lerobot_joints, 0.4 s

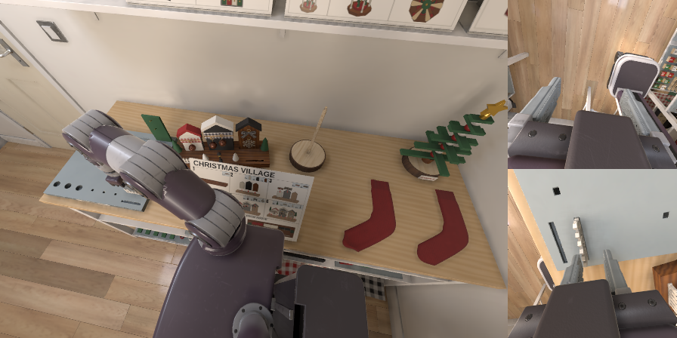R joints 20 52 24 68 -1 36 -20, 511 -354 81, 1 -1 -100, 1 -100 1, 34. L joints 48 16 28 103 0 33 -48, 301 454 208, 0 0 -100, 0 -100 0, 94. Torso joints 756. Base. Head -80 59. Camera -45 -66 836, 9 -51 -86, -98 -17 0
{"right_j1.pos": 20.0, "right_j2.pos": 51.9, "right_j3.pos": 23.9, "right_j4.pos": 67.8, "right_j5.pos": -0.7, "right_j6.pos": 35.7, "right_j7.pos": -20.2, "right_grip.pos": 36, "left_j1.pos": 47.9, "left_j2.pos": 16.3, "left_j3.pos": 28.1, "left_j4.pos": 102.6, "left_j5.pos": 0.0, "left_j6.pos": 33.0, "left_j7.pos": -47.9, "left_grip.pos": 100, "t1.pos": 755.6, "forward.pos": 0.0, "left.pos": 0.0, "turn_left.pos": 0.0, "pan.pos": -80.0, "tilt.pos": 58.9}

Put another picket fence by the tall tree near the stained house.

{"right_j1.pos": 17.8, "right_j2.pos": 53.7, "right_j3.pos": 22.9, "right_j4.pos": 65.7, "right_j5.pos": -0.3, "right_j6.pos": 36.8, "right_j7.pos": -17.4, "right_grip.pos": 36, "left_j1.pos": 48.0, "left_j2.pos": 16.3, "left_j3.pos": 28.1, "left_j4.pos": 102.6, "left_j5.pos": 0.0, "left_j6.pos": 33.0, "left_j7.pos": -48.0, "left_grip.pos": 100, "t1.pos": 755.7, "forward.pos": -0.1, "left.pos": 0.0, "turn_left.pos": 0.0, "pan.pos": -80.0, "tilt.pos": 58.9}
